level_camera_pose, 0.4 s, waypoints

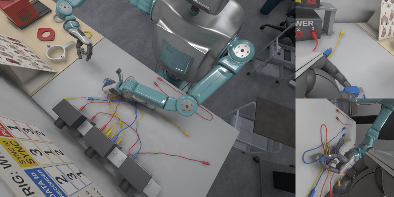R -318 632 481, -22 72 -66, 95 0 -32, 12, tips 15 28 124, 15 66 125, 6 43 74. L -210 760 401, -30 60 74, 80 -27 54, 2, tips 13 -34 125, 16 -58 125, 7 -45 64. Base. Camera 809, 4 93 37, 100 -4 0
R420658370478572434595500468012t500500500i500500500m500500500 L448690350470560574580473554002t500500500i500500500m500500500 B500500500

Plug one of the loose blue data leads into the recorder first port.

Rt499500500 L447690349468560573580475555000t505473489i505523489
